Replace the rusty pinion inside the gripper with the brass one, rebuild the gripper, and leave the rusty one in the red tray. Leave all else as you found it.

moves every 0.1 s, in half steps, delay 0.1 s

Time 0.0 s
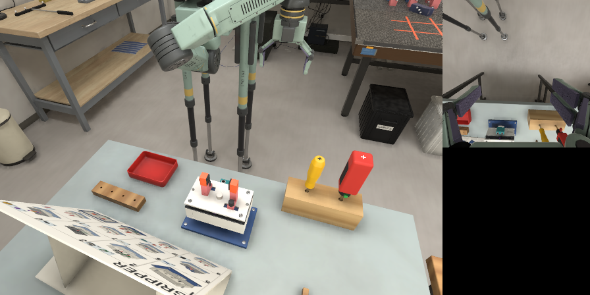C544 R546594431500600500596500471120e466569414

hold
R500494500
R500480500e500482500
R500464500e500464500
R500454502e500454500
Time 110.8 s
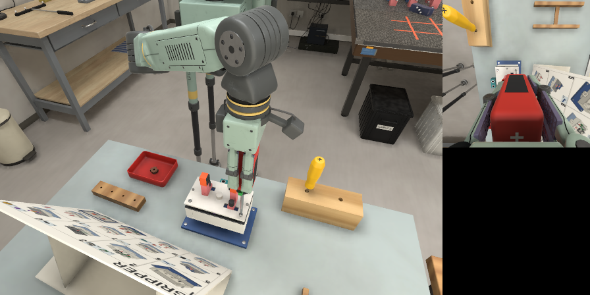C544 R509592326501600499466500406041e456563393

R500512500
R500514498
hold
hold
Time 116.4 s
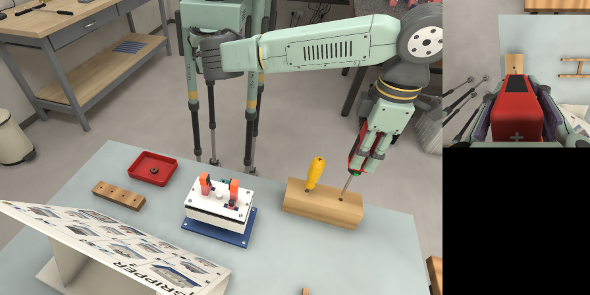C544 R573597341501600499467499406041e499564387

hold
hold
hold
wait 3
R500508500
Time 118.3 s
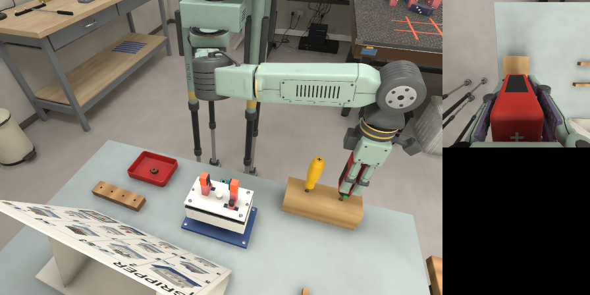C544 R574619342501600499467500406041e494573383

hold
R500500500500500500512
hold
hold
hold
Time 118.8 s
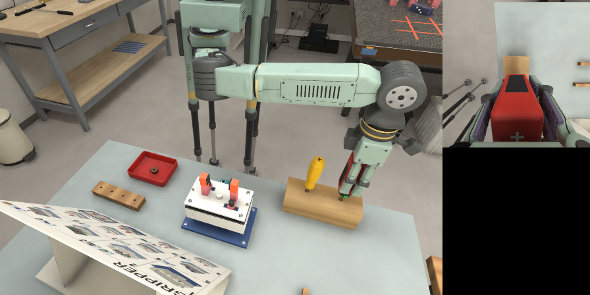C544 R574619342501600499467500406050e494573383

hold
hold
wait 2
R500488500500500500516
R500472500
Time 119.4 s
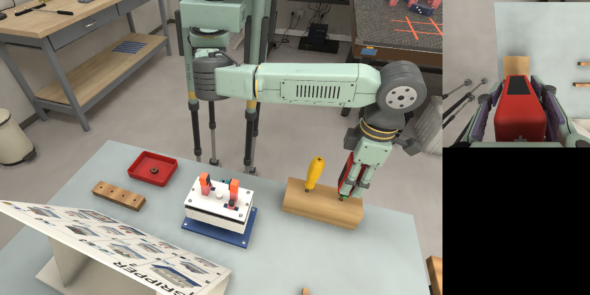C544 R574619342501600499467500406054e494573383

R500444500
R500422502
R498406504
R495406508500500502540
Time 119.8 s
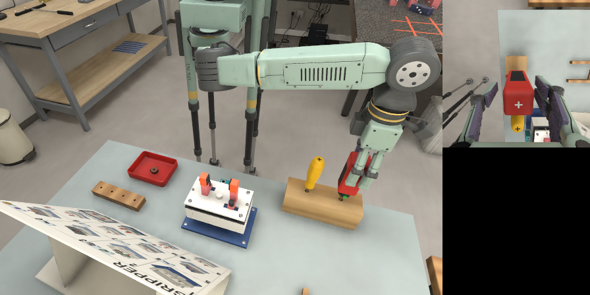C544 R574606342501600499467500406069e496569384

R484420523500500502540
R475438538500500500540
R460458557500500500540
R453470569
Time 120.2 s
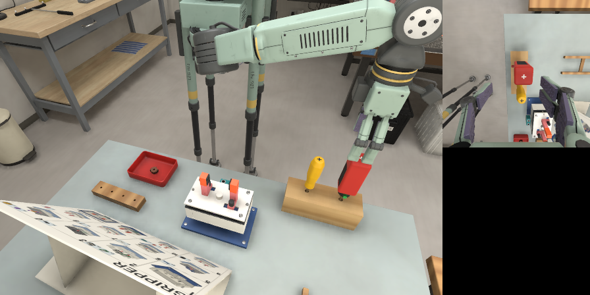C544 R571591348501600499467499406092e496561388

R451478575
R453482569
R464488552
R478494531
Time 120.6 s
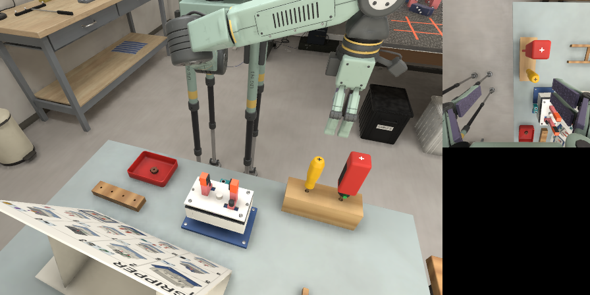C544 R561586362501600498467499406119e481556391

R491498515
hold
hold
hold
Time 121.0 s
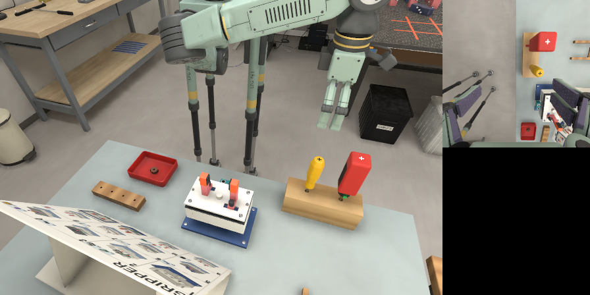C544 R559586365501600499467499406119e477555392

hold
hold
hold
hold
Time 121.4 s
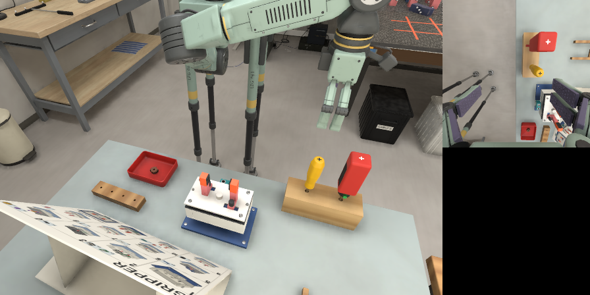C544 R559586365501600499467500406119e478555392

hold
hold
hold
hold
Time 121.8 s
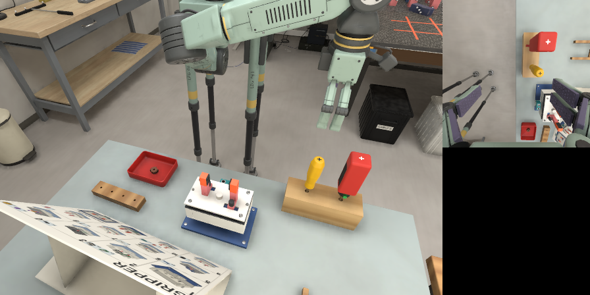C544 R559586365501600499467500406119e478555392

done
